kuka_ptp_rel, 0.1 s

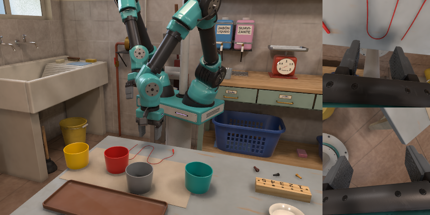R joints -34 36 133 -107 13 -130, 469 110 147, 32 29 -90, 95 -11 30, 94. L joints -1 37 117 -37 34 53, 567 269 54, -3 -1 -100, 33 -94 0, 55. Camera 1199 851 454, -73 -61 -32, -65 76 1

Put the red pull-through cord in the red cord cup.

L: PTP_REL {A1 0.24, A2 0.40, A3 -0.03, A4 -0.41, A5 -0.36, A6 0.24}
